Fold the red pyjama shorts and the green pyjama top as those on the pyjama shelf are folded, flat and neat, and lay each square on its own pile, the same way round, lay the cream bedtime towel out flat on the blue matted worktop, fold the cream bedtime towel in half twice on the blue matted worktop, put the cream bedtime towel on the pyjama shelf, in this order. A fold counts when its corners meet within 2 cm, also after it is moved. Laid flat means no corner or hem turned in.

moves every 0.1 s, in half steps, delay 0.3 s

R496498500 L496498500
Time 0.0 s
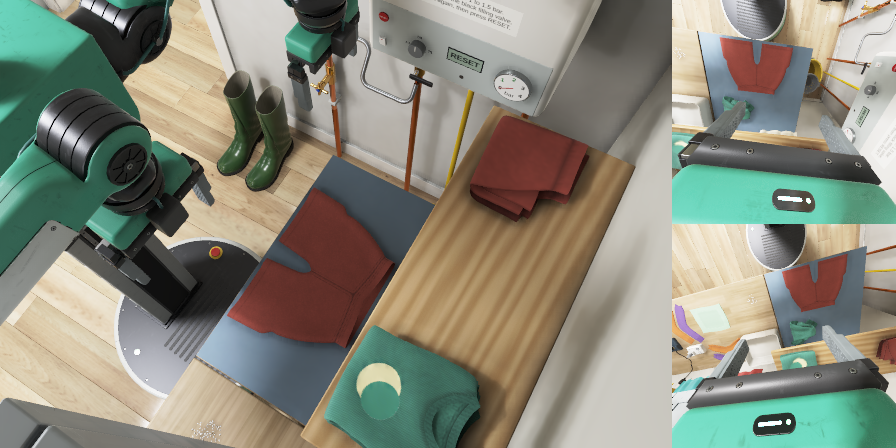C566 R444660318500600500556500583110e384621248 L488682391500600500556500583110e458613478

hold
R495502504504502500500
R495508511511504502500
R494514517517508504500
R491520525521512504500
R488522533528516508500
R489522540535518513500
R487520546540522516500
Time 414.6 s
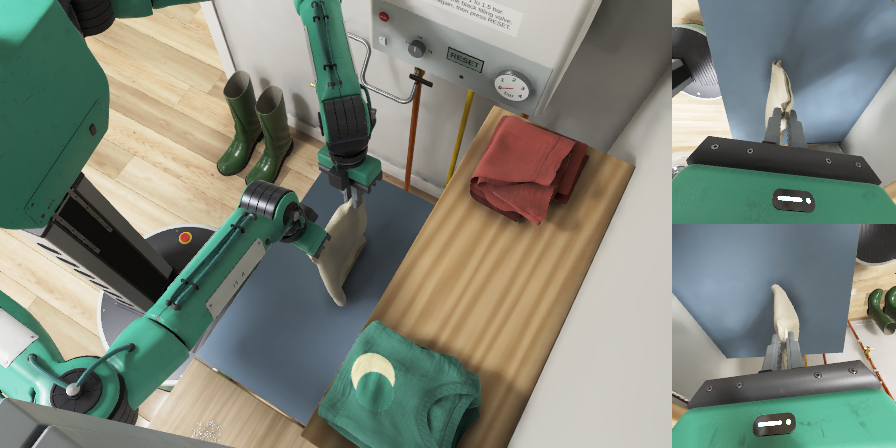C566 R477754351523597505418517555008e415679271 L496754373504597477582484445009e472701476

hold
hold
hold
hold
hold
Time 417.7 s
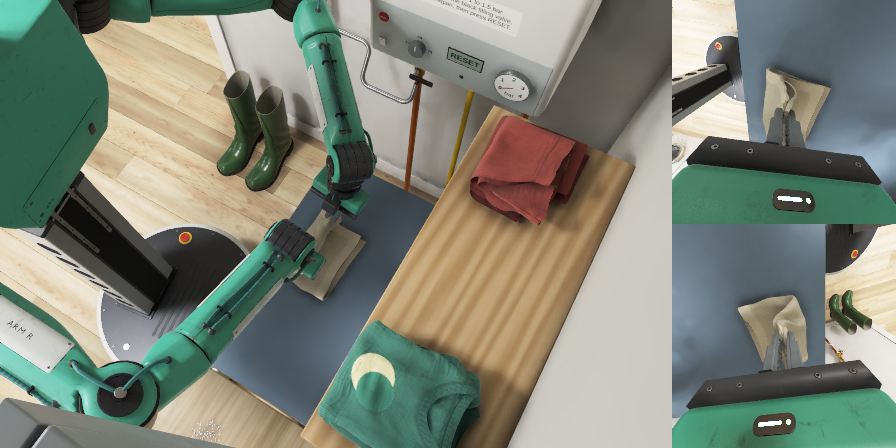C566 R467789357496597524419483555008e414706274 L483789381477597495582517445005e470714470

hold
hold
hold
hold
hold
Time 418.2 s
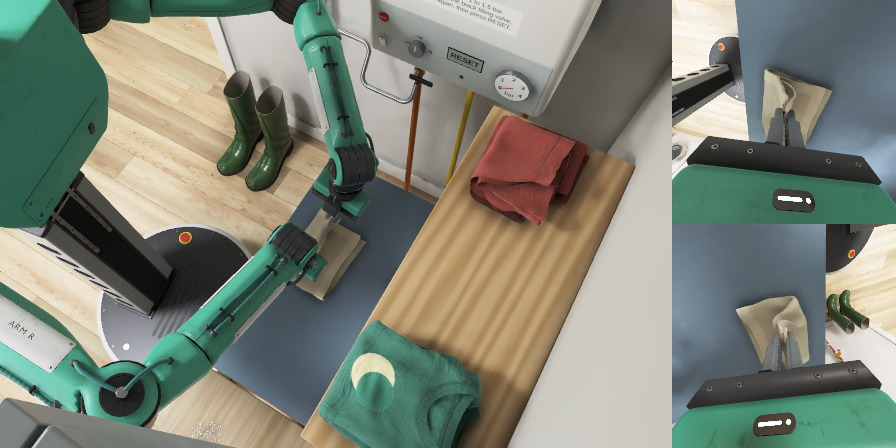C566 R467789357496597524419483555008e414706275 L483789381476597495582517445004e470714470

R473492513498500496500 L473492513498500496500
R449486524495500492500 L450488527495500492500
R447486528493498488500e504482498 L446488529494500491500
R456490521492498490500e506482502 L457490523492500490500
R470496514494500491500 L473494513493500488500
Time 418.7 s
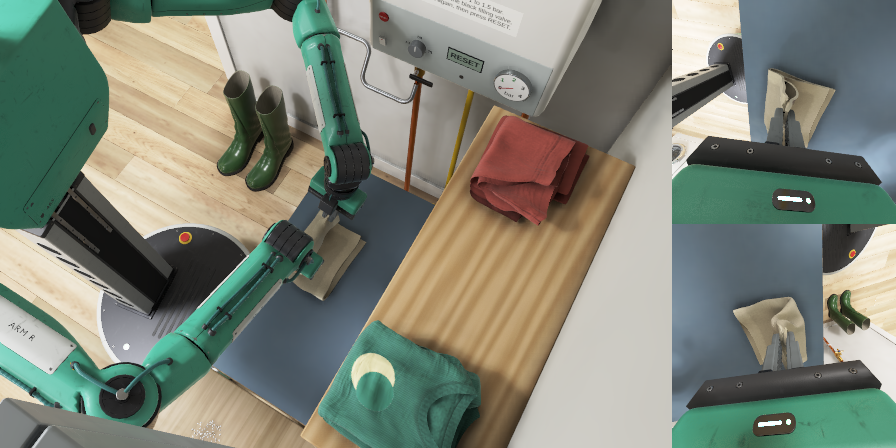C566 R462788359499597522418486556008e414705274 L479788384479598493582514445004e468714476

R484500506495500492500 L485500505495500492500
R497510498502500504500 L497510498504500505500
R505518492511500516500 L504518493511500516500
R513520487514500519500 L512518489513502517500
R516516486511500516500 L516514486512500515500
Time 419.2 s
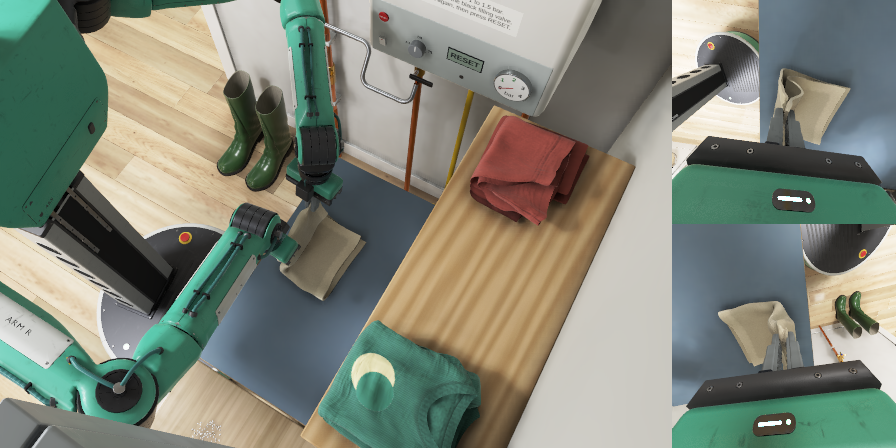C566 R456788363505598517417495556008e415702274 L472787387486598489583506444004e465713483

R517512485509500515500 L517510485512500515500
R517512485511500516500 L519510486511500516500
R518518483511500516500 L520516484511500516500
R521524482513500517500 L521524482513500517500
R518528483514500519500 L520528484514500519500
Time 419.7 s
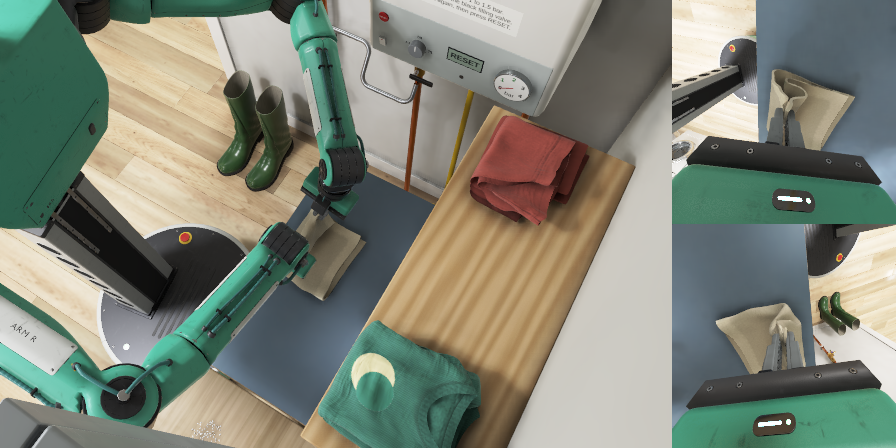C566 R461793359488595529420473554008e413710275 L477793384469595500580526446004e469717470

R517526485513500517500 L519528486514500519500
R514524485511500516500 L515528488513500517500
R512520489510500514500 L511526490510500514500e501514435
R508516491509500513500 L510526492510500511500e499512438
R507512493507500512500 L509522494510500511500
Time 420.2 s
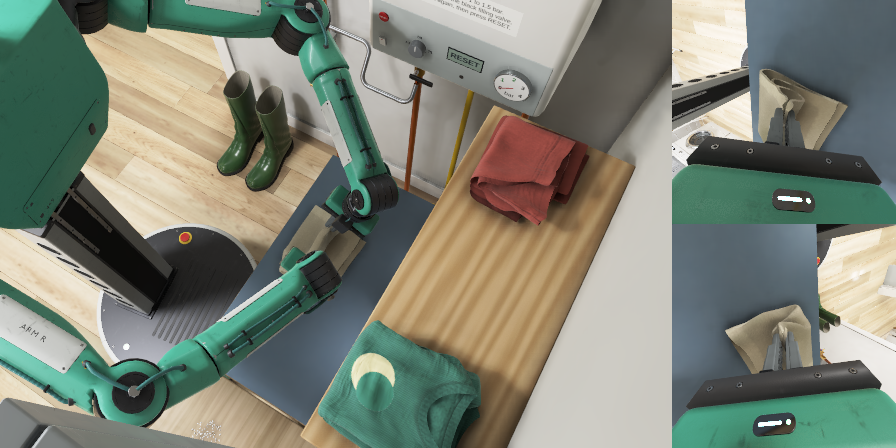C566 R467800355473588540426454550006e412719280 L483800380453588511574546450004e470722453

R503508495505500508500 L502514497
R499502497
L497498501500500500500
hold
hold
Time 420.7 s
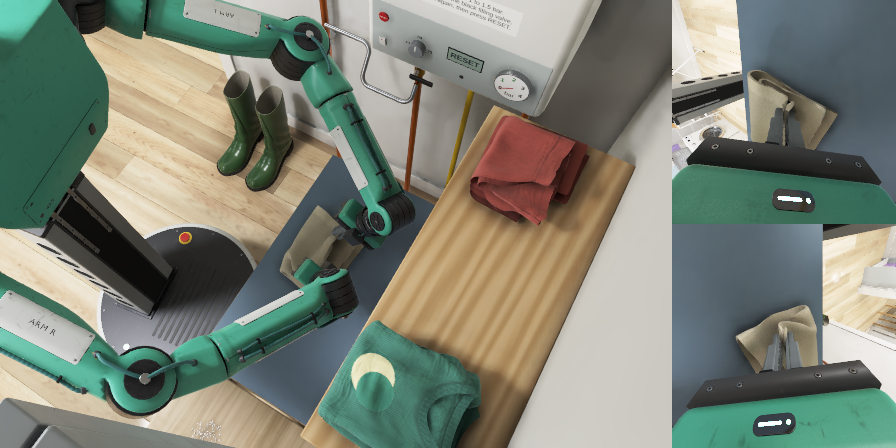C566 R469803354466583545430446547006e413723285 L485805378446583516570554453004e470724444

hold
R499498497 L501498498500500500510
R502498497 L502496497500500500509
R502498497 L503496495
R502498497 L503496495500500500507
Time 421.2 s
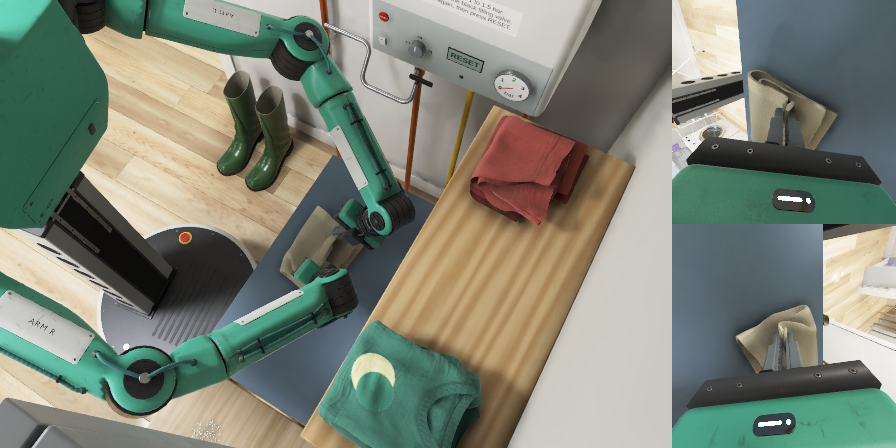C566 R469803354466583544430446547006e413723285 L485805378446583515570554453004e470724444

R502498497 L502496497
R502498497 L501496498500500500513
R502498497 L501498498
R500498496
R499498497 L498502499
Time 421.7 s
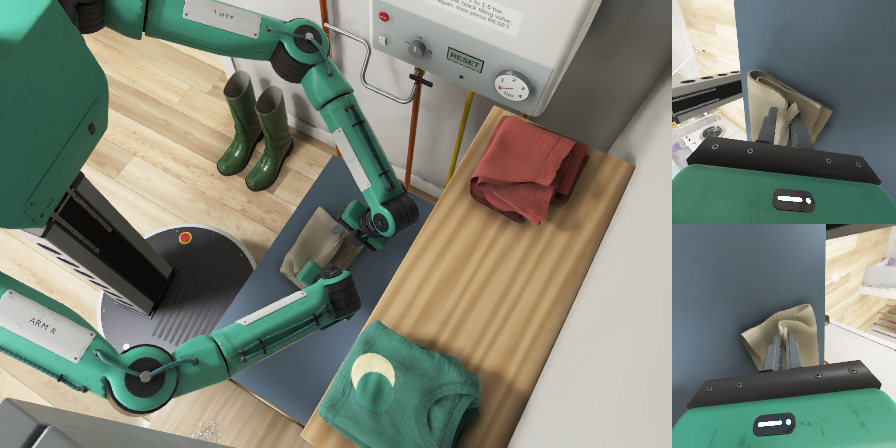C566 R470803353466583544430446547006e413723285 L487805377446583515569554453028e470724442

R499500497 L498508499
R501500498 L498510499
R502500497 L498508499
R502498497 L498504499
R500498496 L499502497
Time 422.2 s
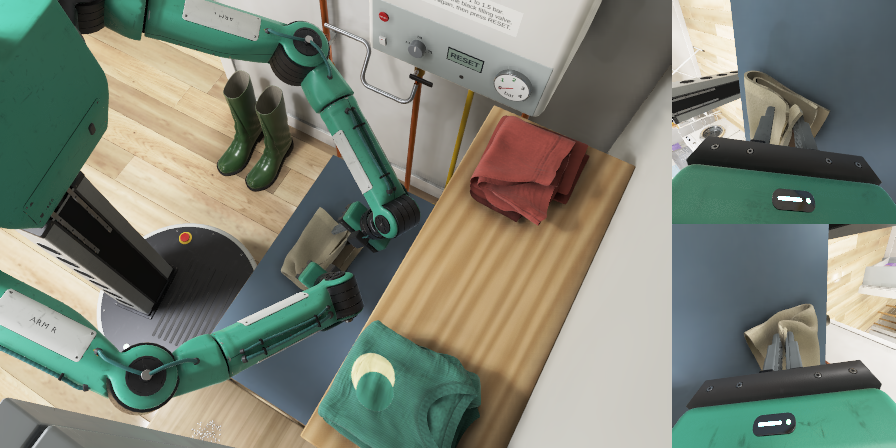C566 R471803352466583544430446547006e414723286 L487807377446583515569554453028e469725441

R500500496 L502500497
R502500497 L506500494
R502500497 L507500493501500498500
Re508496510 L509500494
R499498497 L510498492
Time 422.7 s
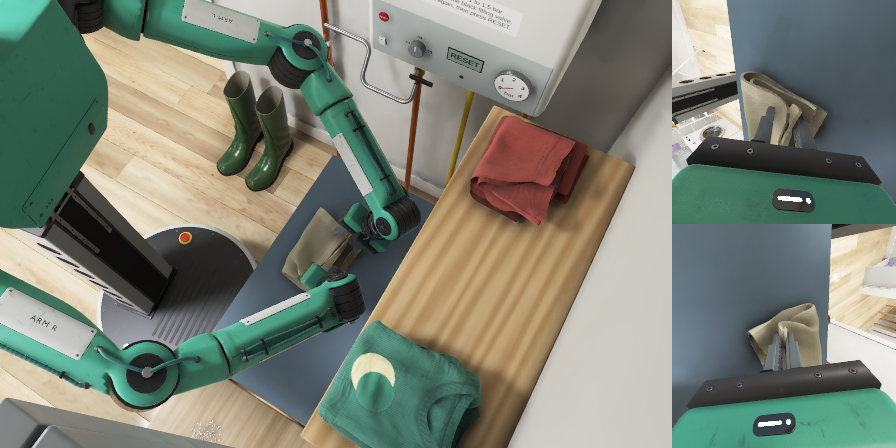C566 R472803351466583544430446547006e414723287 L488807376446582515569555453027e469725439

R502498497 L510498492
R501498498 L506500494
hold
hold
hold
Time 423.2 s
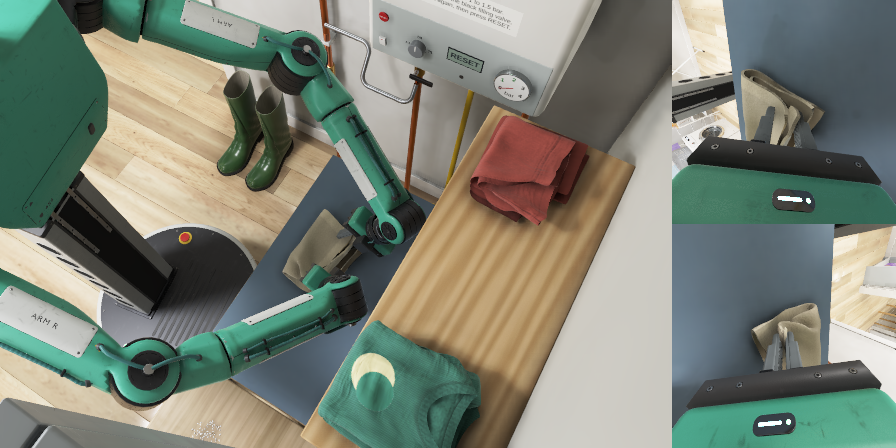C566 R473804351466583544430446547006e415722287 L490807375446582516569555453027e469725436

hold
hold
R498498499
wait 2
L501500498500500500495
L502502497500500500490
L502502497
L501500498498500499496
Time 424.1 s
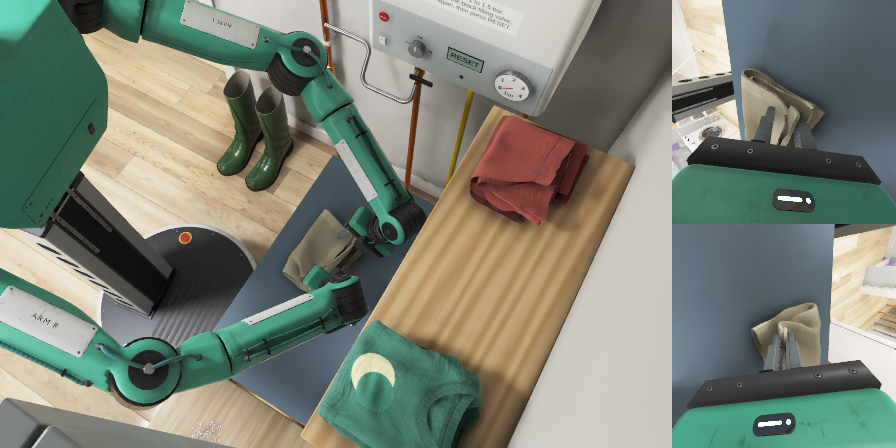C566 R473803351466583544430446547006e415722288 L490807375446582516569555453027e469725435

R497498501 L501498498
L501500498501500498496
hold
L499500497500500500500
hold
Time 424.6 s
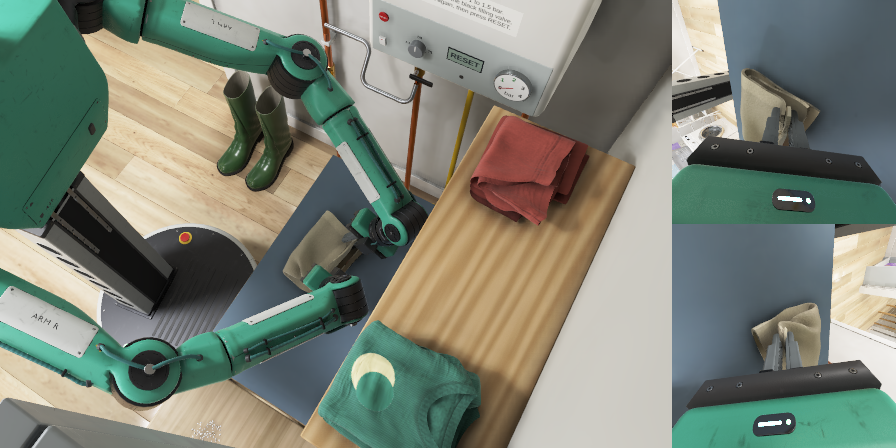C566 R474803351466583544430446547006e415722288 L492808374446583515569554453009e469725434

L498498499500500500497
hold
hold
hold
hold
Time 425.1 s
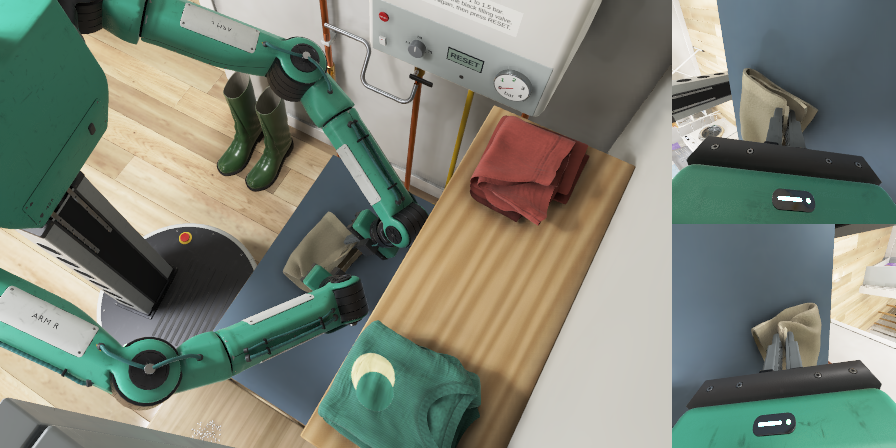C566 R474803351466583544430446547006e415723288 L492808373445582516569555453006e469725432

L500500500
hold
hold
L497498501
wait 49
R498490499498500496500 L493488503496500495500
R498482499495500492500 L491476504494500491500
R497478501494500491500 L491466506493500488500
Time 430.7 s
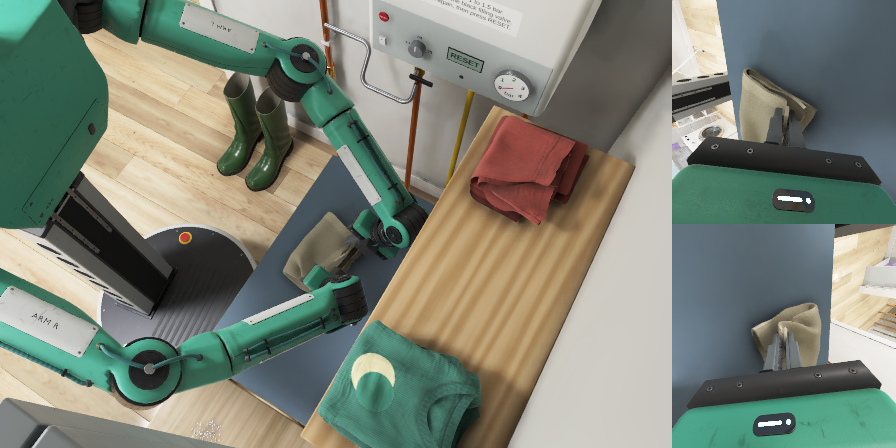C566 R474803351466583544430446547006e415723288 L492808373445582516569555453006e469726432

R496476502494500491500 L492464505493500488490
R497472501491500487500 L494462501491500487500e511476538
R497470498489500484500 L496462500490500486500e510474540
R497466498489500484500 L496458500489500484500
R497460501489500484500 L494456501487500483500
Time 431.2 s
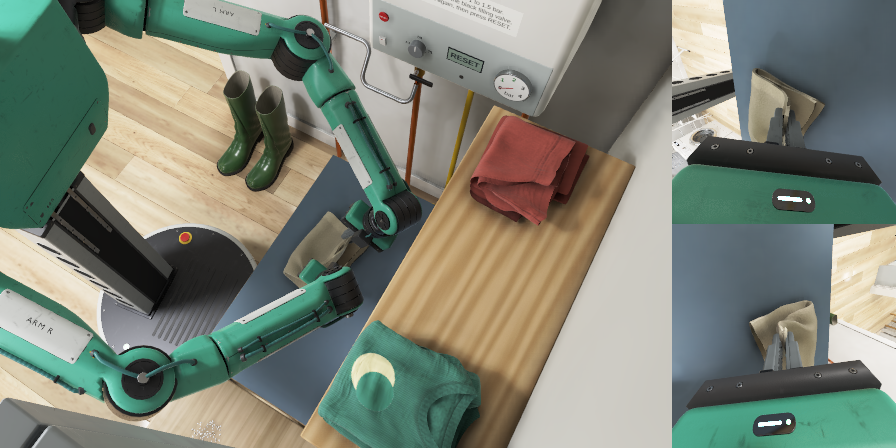C566 R474799351472587540427454550006e414719284 L491801374453588511574546450005e471722442

R497458501489500481500e506458483 L497452501486500481500
R497458501487500483500e505454484 L497454501487500483500
R498456499487500483500e504458486 L498454499489500484500
R498454499489500484500e503460488 L498452499487500483500
R501448498490498482500e505458492 L501448498487500483500
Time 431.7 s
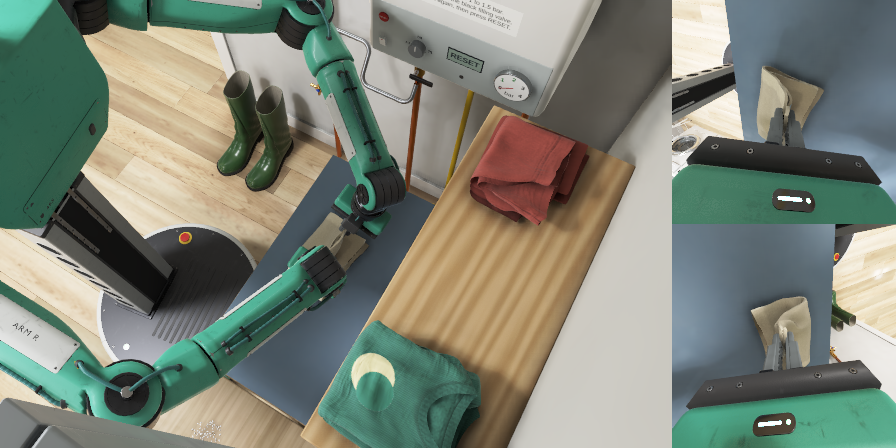C566 R473790351487594530421472554006e414709276 L490790375467595501579528446005e473715456

R504446498487498483500e502452489 L502444497487500483500
R506444494487500483500 L507442493487500483500
R508440491489500484500 L511442490489500484500
R508442491489500484500 L512444489489500484500
R510446492489500484500 L513446487489500484500
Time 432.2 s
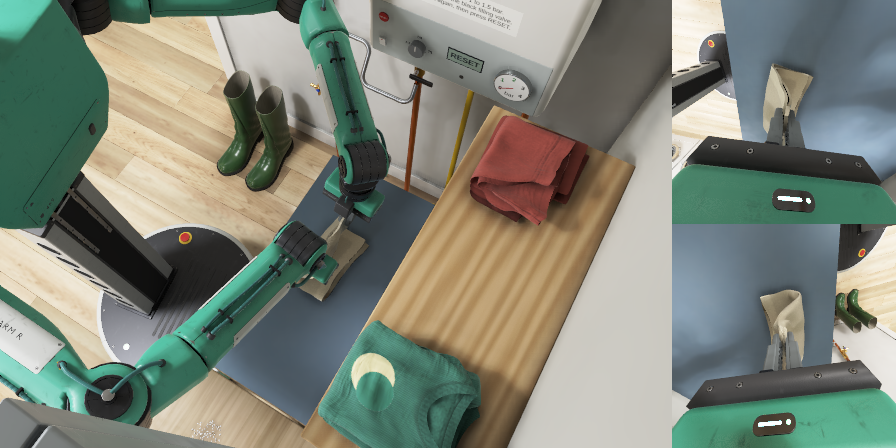C566 R474777351502598519417491556006e415697272 L491777374483598491583509444005e473709466

R507452493491500485500 L512452489490500486500
R506456494493500488500e503462502 L511458490491500487500
R506460494492500490500e503466502 L511460490493500488500e503480502
R505464496494500491500 L509464489494500491500
R500478496497500493500 L504478493494500494500
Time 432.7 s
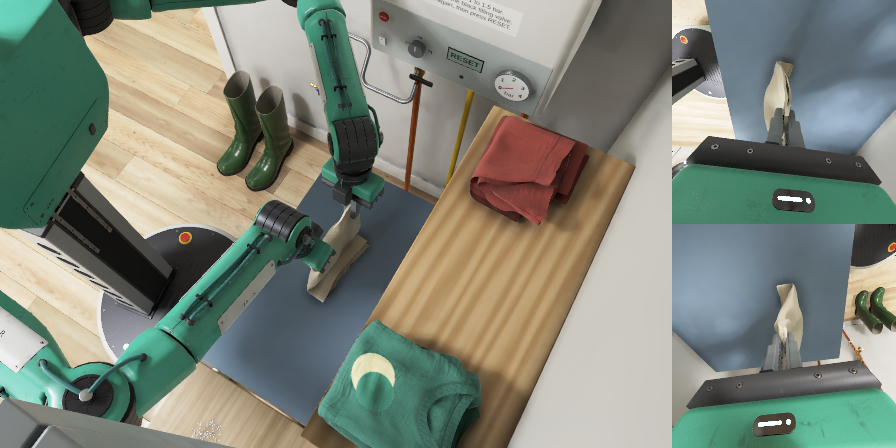C566 R477763348516598511417508556006e415686270 L495763372496598481583493444005e473704471

L499492497
R497498498498500499500
L498498499501500498500
hold
hold
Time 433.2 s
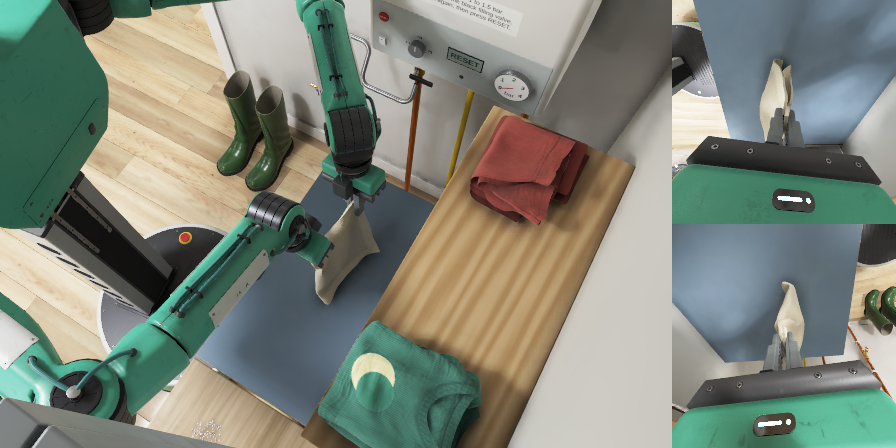C566 R478757348521597507418514556006e415680270 L497757370501597477582486445005e473700473

hold
hold
hold
hold
hold
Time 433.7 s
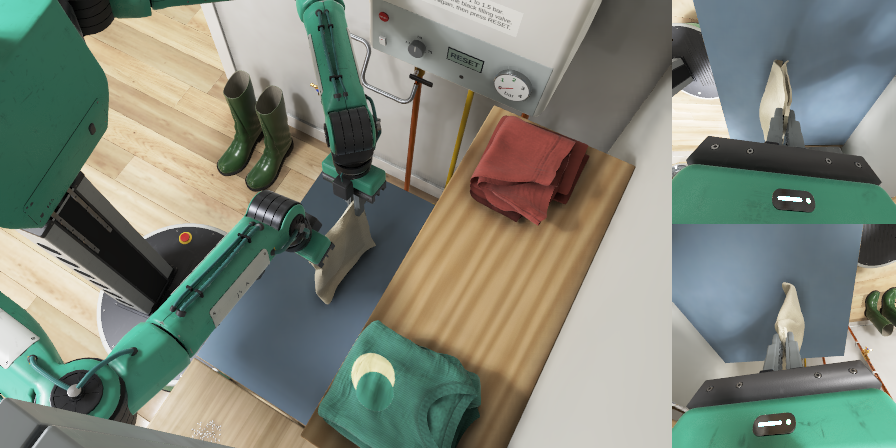C566 R478757348521598507418514555006e415680270 L497757370502598478582486445005e473700472

hold
hold
hold
hold
hold
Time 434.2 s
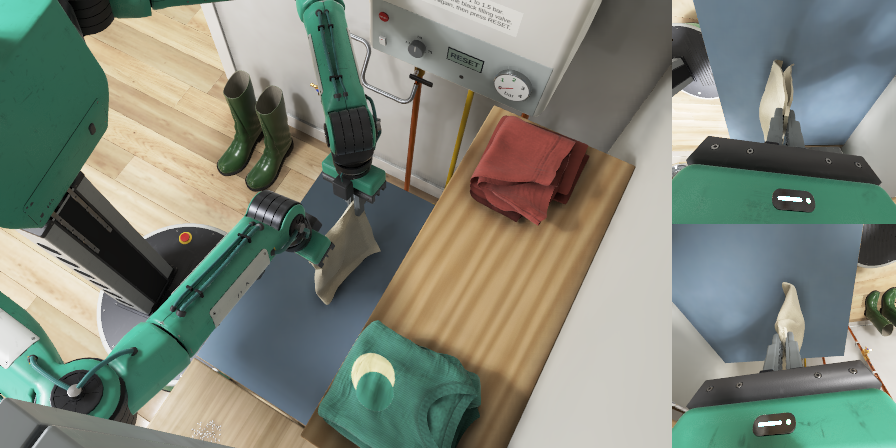C566 R478757348521598507418514555006e415680270 L497757370502598478582486445005e473700472

hold
hold
hold
hold
hold
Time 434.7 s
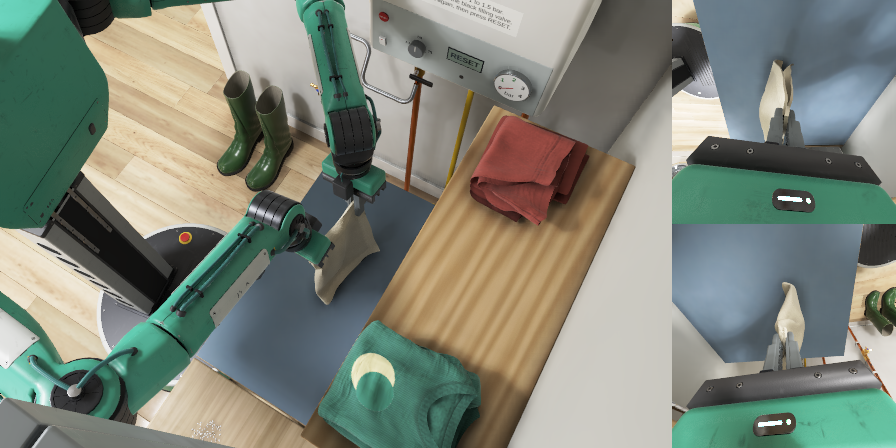C566 R478757348521598507418514555006e415680270 L497757370502598478582486445005e473700472

hold
hold
hold
R493506503 L496508500
R491512506 L496516500
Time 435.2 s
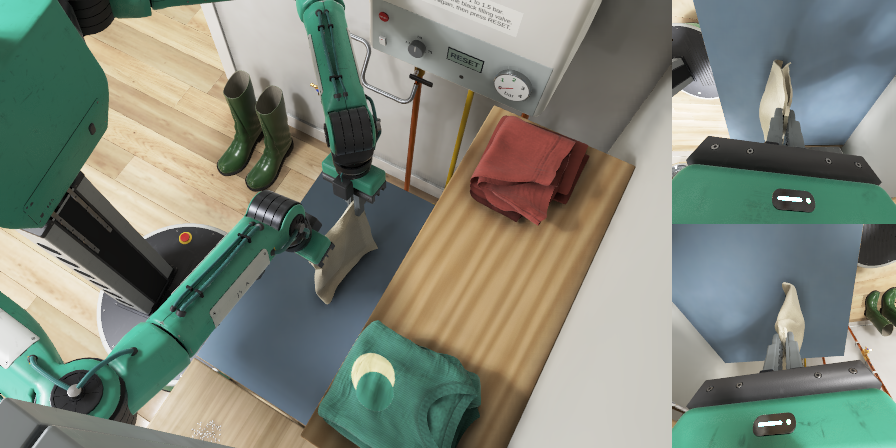C566 R478757348521598507418514555006e415680270 L497757370502598478582486445005e473700472

R488518507 L496522500
R488518507 L496520500
R485518509 L493522503
R482520510 L490522505
R480522509 L486522508
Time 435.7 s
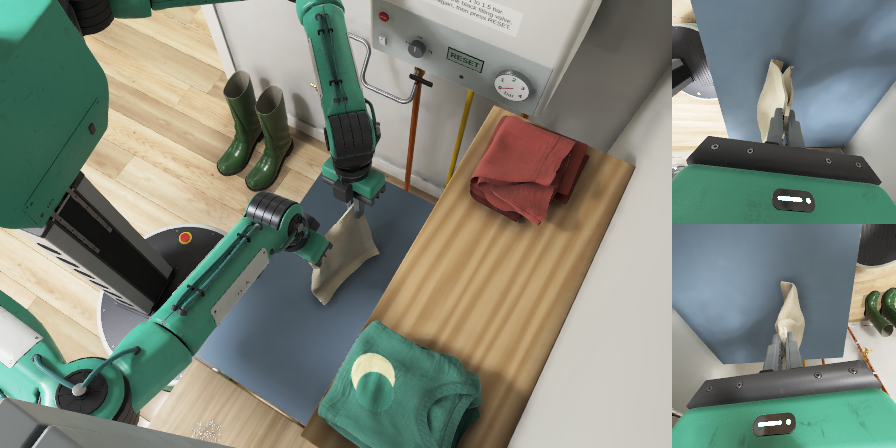C566 R477761349521598507418514555006e415681271 L497761370502598478582486445005e473702472

R479522510 L479522510
R477522514 L474522514
R474524514e505510508 L472522518
R473526516 L468522520
R474524514 L467520519
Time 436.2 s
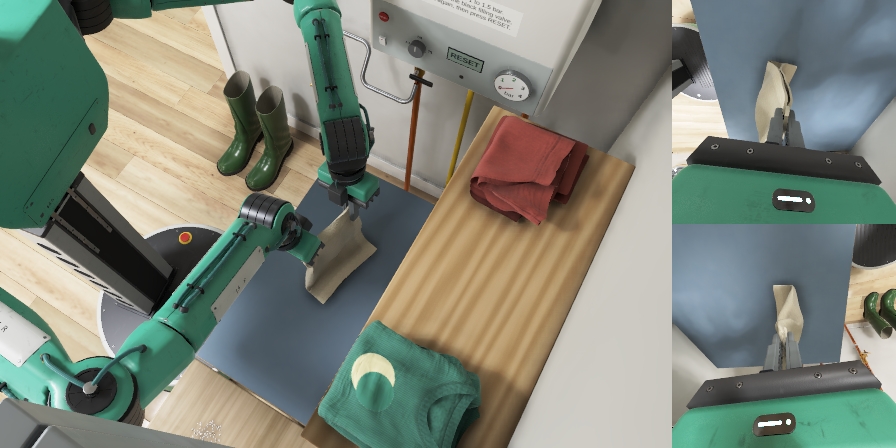C566 R473767352521598507418514555006e416685272 L494768372502598478582486445005e471705474

R482516510 L478512512
R492504502 L491502504
hold
hold
L497498498
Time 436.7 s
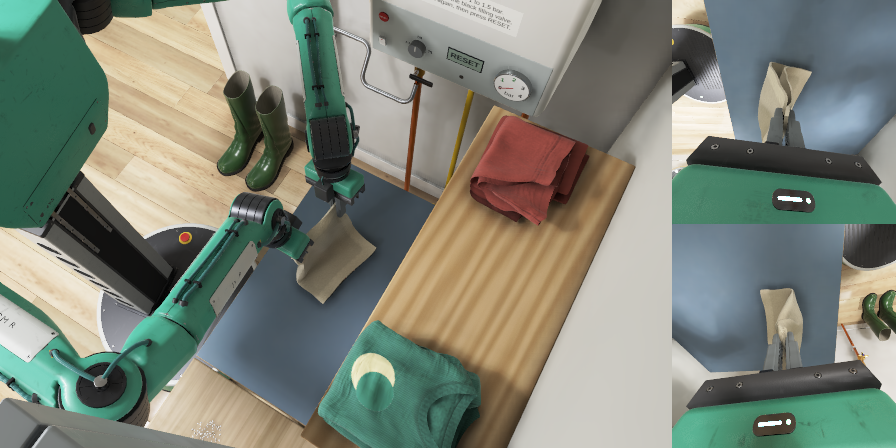C566 R467772356521598506418514556006e417688273 L488773377502597478582486445005e469707479

hold
hold
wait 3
R494502501 L491500504
R491506504 L486502508
R487508506 L482504510
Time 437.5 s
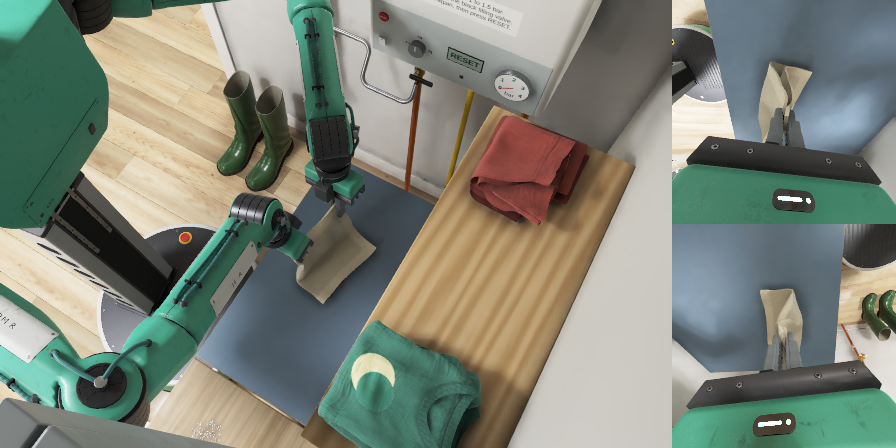C566 R467773355521598507418514556006e417688273 L488773377502598478582486445005e469707479

R487506506 L482504510
R488508504 L482504510
R488508504 L482504510
R488508504 L480504509
R490506505 L483504508e498496506
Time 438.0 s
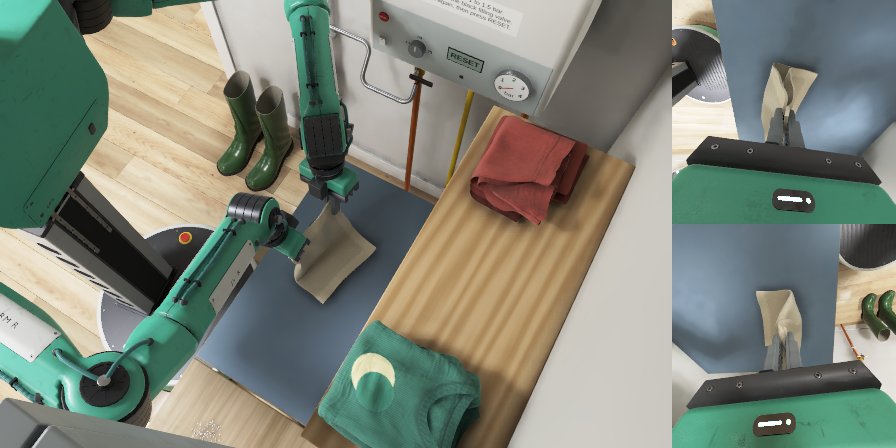C566 R466774357521598506418514556006e417689274 L484774379502598478582486445005e468708482

L488500504
R496500500
hold
L498498499
hold
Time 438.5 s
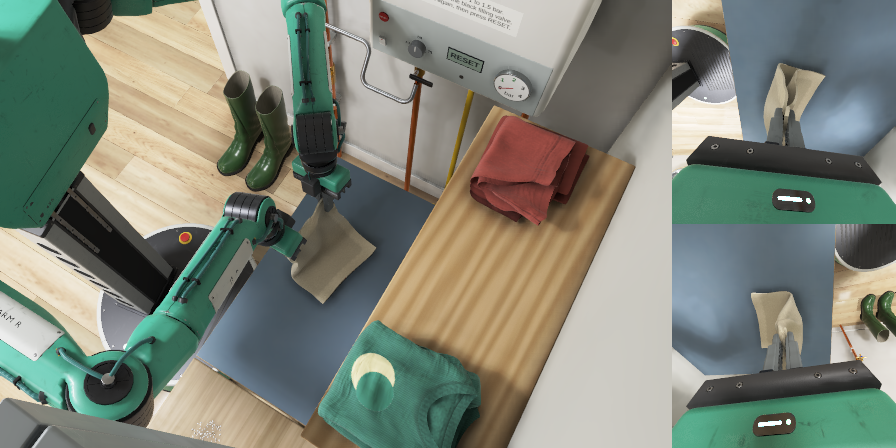C566 R464776358521598506418514556006e417690275 L481775381502598478582486445005e467707484

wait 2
R494500501 L492498502
R493502503 L487498506
R491504504 L483500508
R491504504 L486500508
R489504502 L486498508
R491504504 L486498508
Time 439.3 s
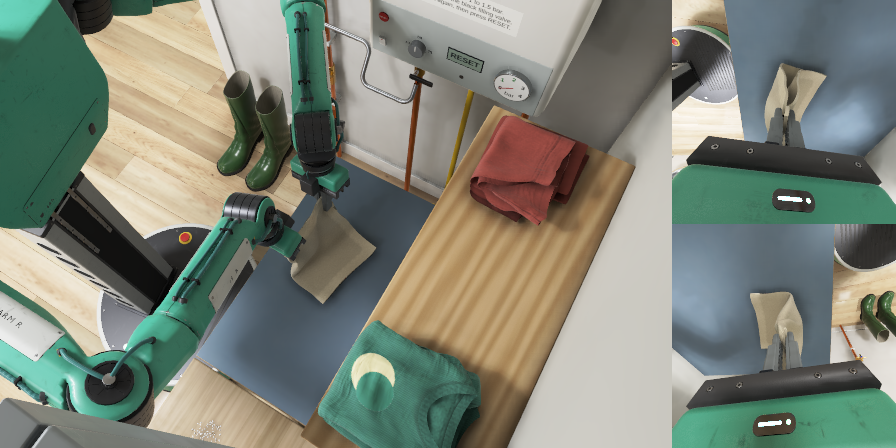C566 R463777358521598506418514556006e417691275 L480775382502598478582486445005e466707485

R491504504 L483498508
R491504504 L484498506
R492502502
hold
hold
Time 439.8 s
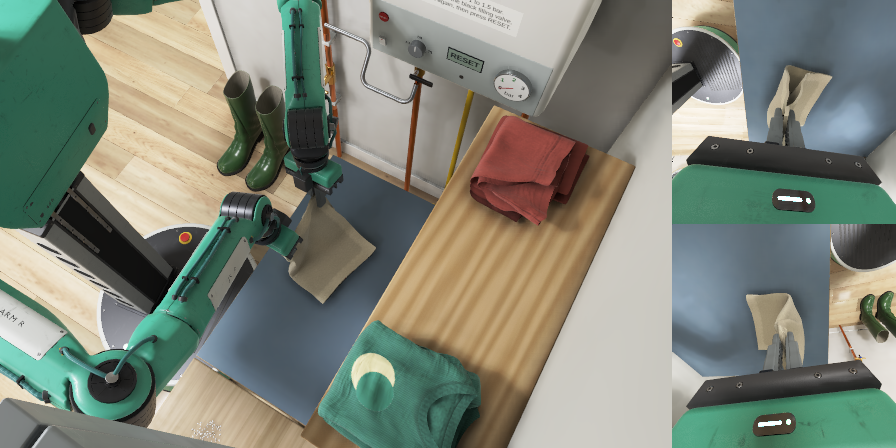C566 R462778359521598506418514556006e417692275 L477776384502598478582486445005e465707487

hold
L496498500
R496498500
R494500501 L491502504
R491504504 L487506506498500499500
R491508504499500497500 L483508508
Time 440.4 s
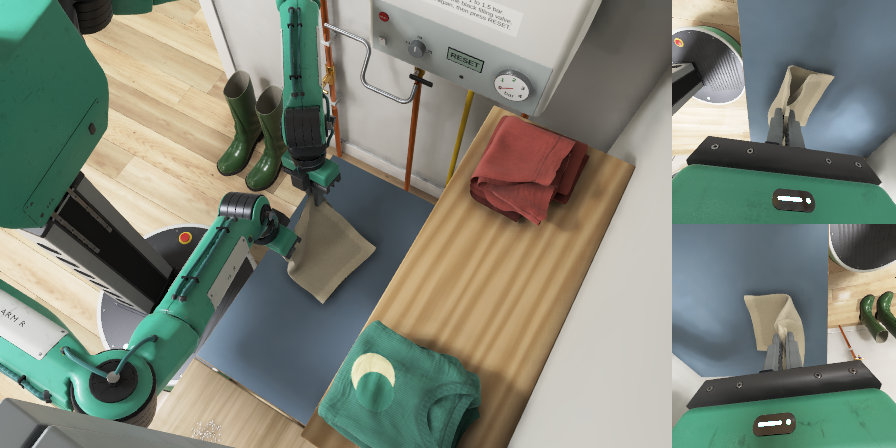C566 R461779360521598506418514556006e418692275 L476776385502598478582486445005e465707488

R491508504 L483506508499500497500
R491506504 L485506509498500496500
R491506504499500497500 L485506509
R491506504498500496500 L483508508
R490506505e505500508 L483508508499500497500
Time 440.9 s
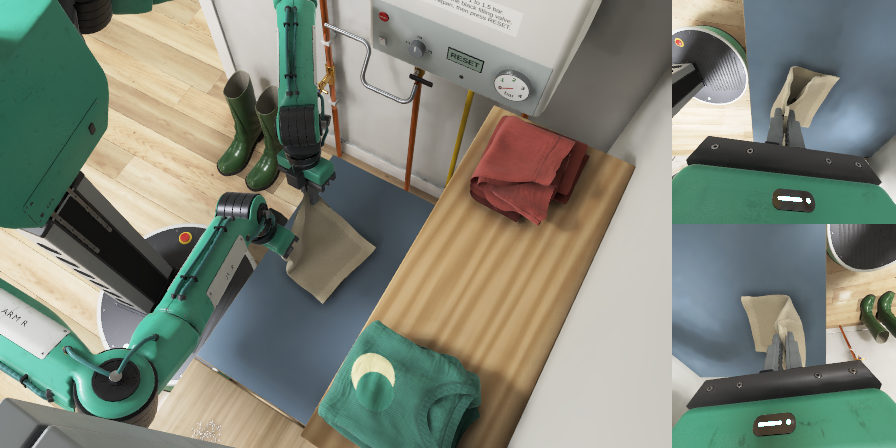C566 R460781361522597506418515556006e418694276 L473778386502597478582485445005e463708490

R490506505e505500508 L486506508
R491506504498500499500 L486506508
hold
L493500500
hold
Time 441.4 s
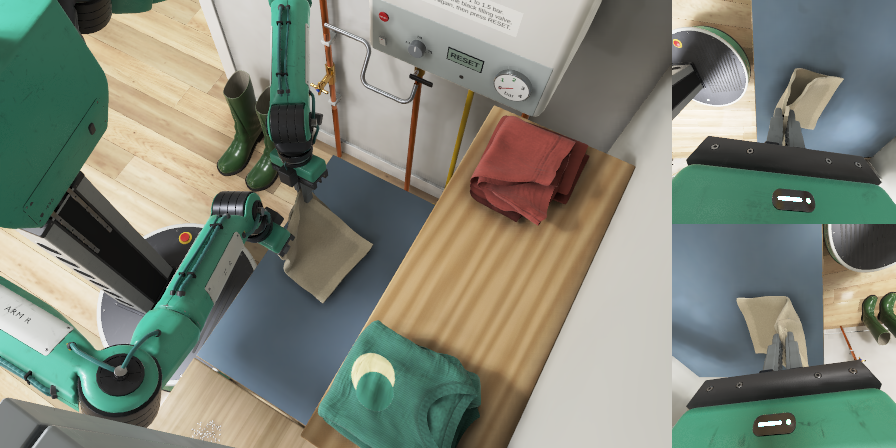C566 R457783362523597505418517555006e419695278 L469780389504597476582483445005e461709493

hold
hold
hold
R497502498502500504500 L507506493502500504500
R498508496506500509500 L516516486506500509500
R500510496510500511500 L518518483509500513500
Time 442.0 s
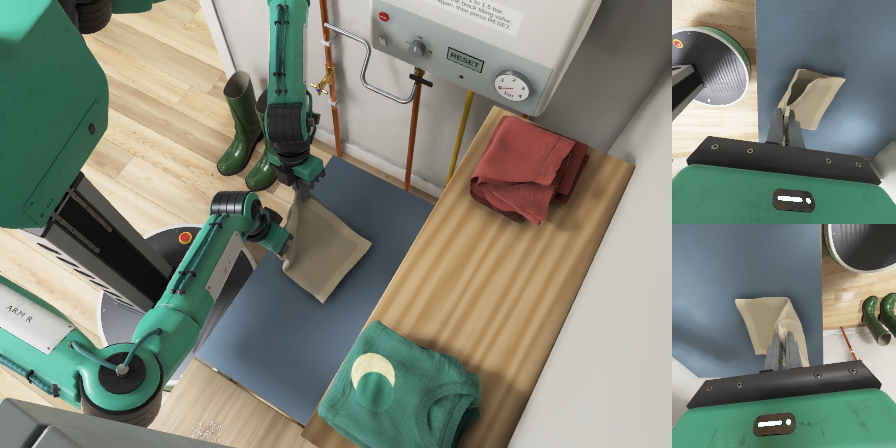C566 R457783362523597505418517555006e419695278 L468781390504597476582483445005e461709493

R502510494509500513500 L518516483509500513500
R500508496509500513500 L517514485510500511500
R502506497509500513500 L516512486510500511500
R504506493509500513500 L516510486509500513500
R509508489509500513500 L517510485509500513500
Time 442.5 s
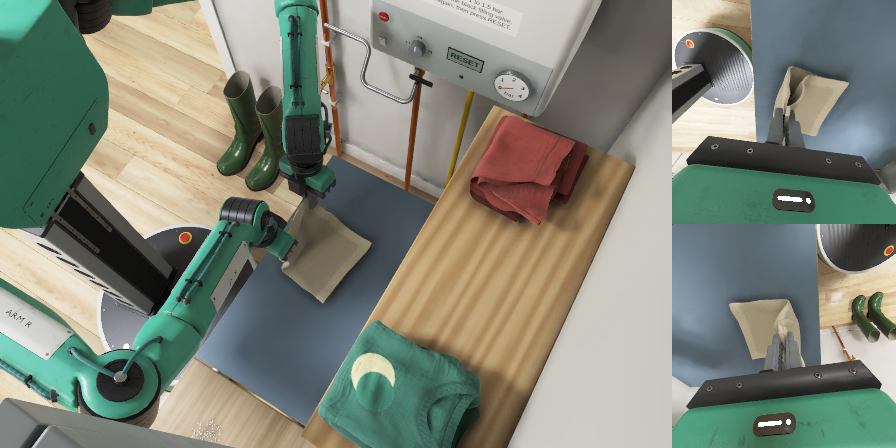C566 R458786362515598510417507556006e417697276 L472785387496598482583493444005e464711487

R514506485510500514500 L517510485509500513500
R516506482510500514500 L516508486510500514500e516500456
R517506480510500511500 L514506485510500514500
R518508483510500511500 L514506485509500513500
R517510485509500513500 L516510486509500513500
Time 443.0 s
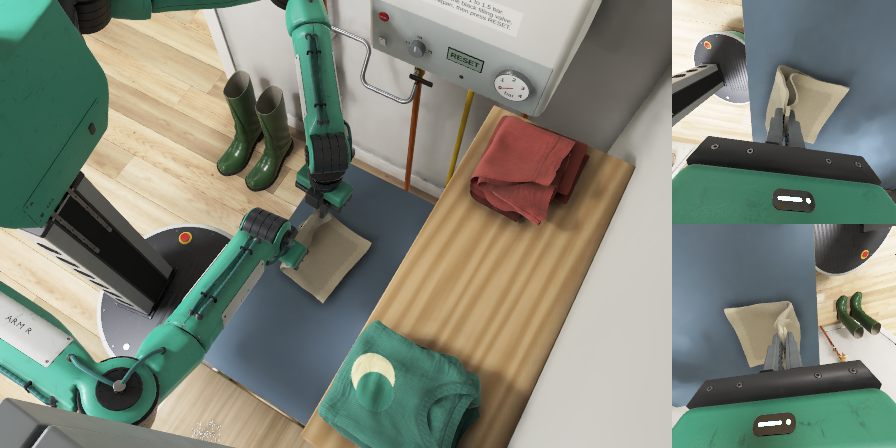C566 R460788360503598518417492556006e415701274 L478788383484598490583507444005e468713477

R517512485509500513500 L517514487510500514500
R517514485509500513500 L519516486510500514500
R515516484509500513500 L517518485509500513500
R514518485509500513500 L516520486509500513500
R513518487509500513500 L515520488510500511500
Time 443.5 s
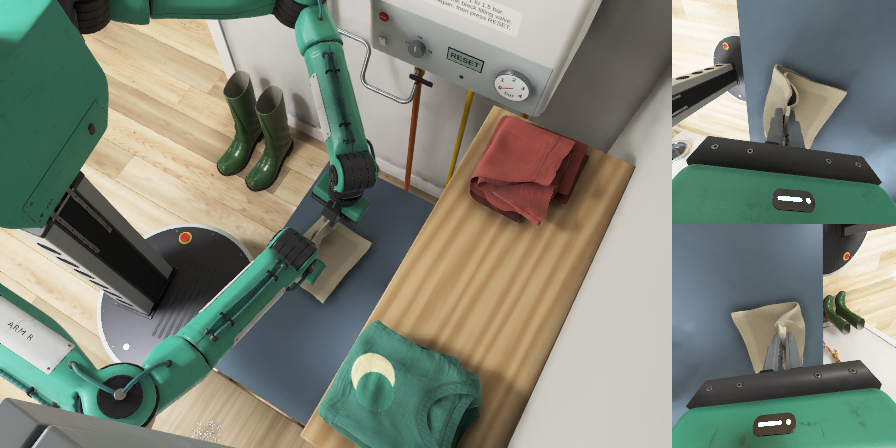C566 R466790356492596526419478554006e414706274 L483791379472596498581522445005e471714466

R512518489507502512490 L512520489508500510500
R511518490505500510500e507520523 L511520490508500510500
R509520489506500509500e507520523 L510520492506500509500
R508522491506500509500e506522525 L510520492506500509500
R506522490506500509500 L510520492506500509500
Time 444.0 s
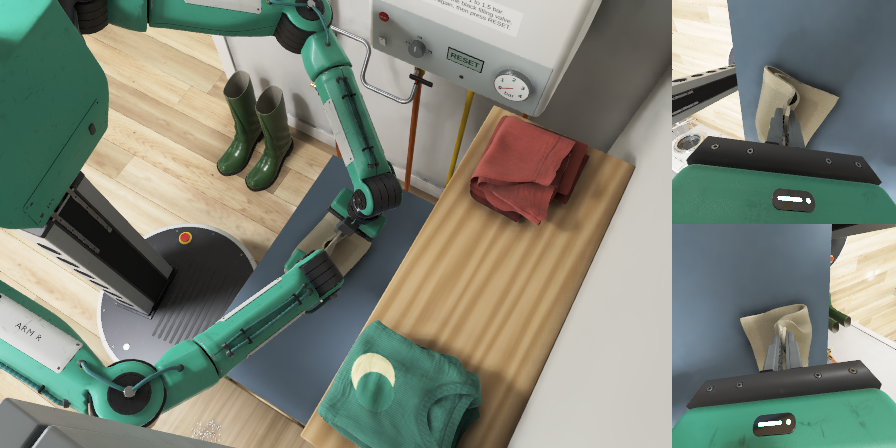C566 R471796352481592534422465552005e414713277 L488797376462592505577535447005e472718454

R505520492506500509500 L507520493506500509500
R502512497 L503512495
hold
hold
hold
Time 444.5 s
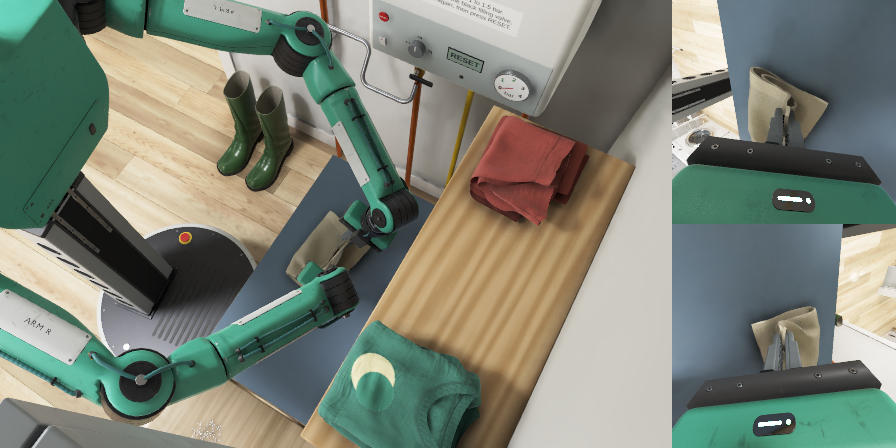C566 R474802349474588539425456550005e414718282 L491803374454588510574545450005e471722443

L497498501502500501500
hold
R496490500497500498500 L493488503498500496500
R490476505494500491500 L484470511495500490500
R485468509492500486500 L478460517490500486500
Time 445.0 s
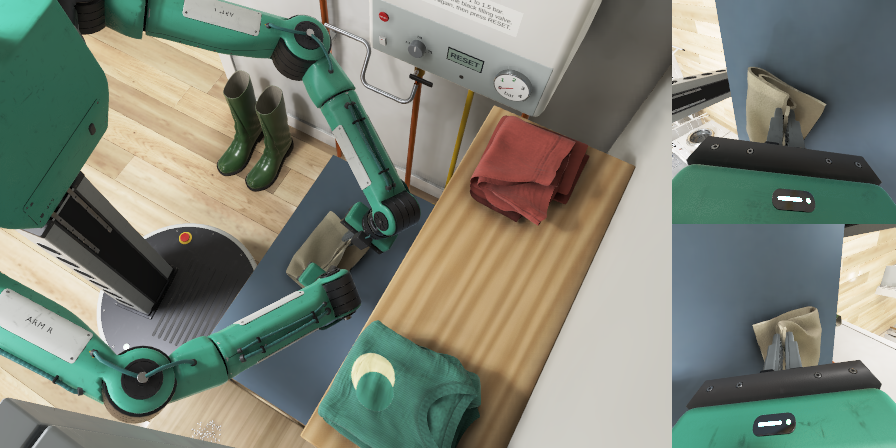C566 R474802349473588539426455550005e414718283 L491804373453588510574545450005e471722442

R483468513491500485500 L475460517490500486500e503472562
R483470513491500485500 L473464516490500486500
R483472513491500485500 L474468514490500486500
R484476511489500484500 L476474515488500485500
R483478513489500484500 L475478517489500484500
